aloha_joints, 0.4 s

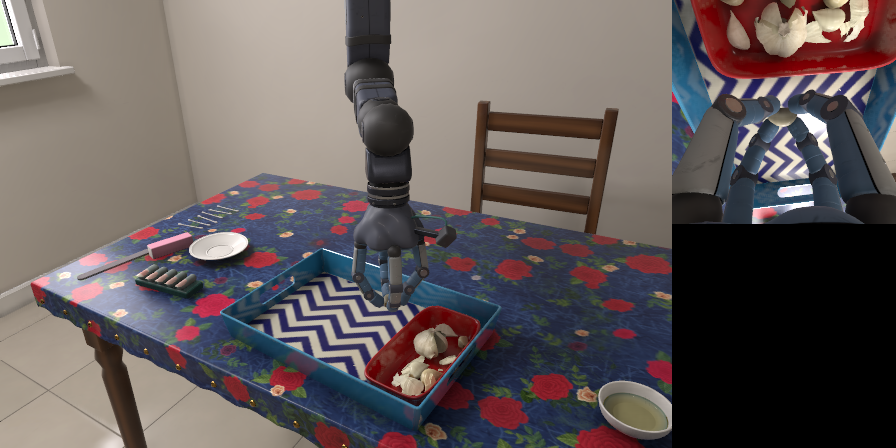R joints 56 -5 99 -1 -87 88, 171 -249 827, 7 -10 -99, -80 -60 0, 17, tips 0 -16 147, 17 0 147, 0 17 147, -19 0 147. Torso joints 507. Base. Camera 474 -841 1263, -50 75 -42, 84 54 -5
[0.973, -0.088, 1.725, -0.012, -1.517, 1.538, 0.11, 0.000, -0.016, 0.147, 0.017, 0.000, 0.147, 0.000, 0.017, 0.147, -0.019, 0.000, 0.147, 0.507, 0.000, 0.000, 0.000]

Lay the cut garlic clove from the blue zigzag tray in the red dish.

[0.899, 0.002, 1.667, 0.400, -1.442, 0.919, 0.02, 0.000, -0.014, 0.146, 0.013, 0.000, 0.145, 0.000, 0.013, 0.145, -0.014, -0.001, 0.145, 0.507, 0.000, 0.000, 0.000]
